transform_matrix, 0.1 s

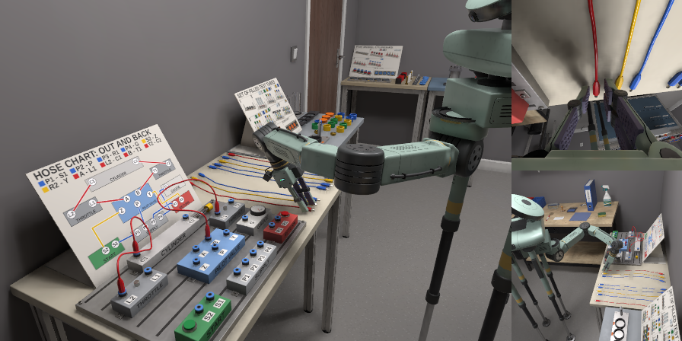R 594 -109 26, -47 5 -88, -42 -89 17, 24. Base. Camera 743 890 579, 0 -92 -40, -100 1 -3
matrix: 0.778 -0.423 -0.465 0.594 -0.454 -0.890 0.050 -0.109 -0.435 0.172 -0.884 0.026; gripper: 0.024
base: 0.000 0.000 0.000

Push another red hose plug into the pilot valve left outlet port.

matrix: 0.778 -0.423 -0.464 0.594 -0.454 -0.890 0.050 -0.108 -0.434 0.172 -0.884 0.022
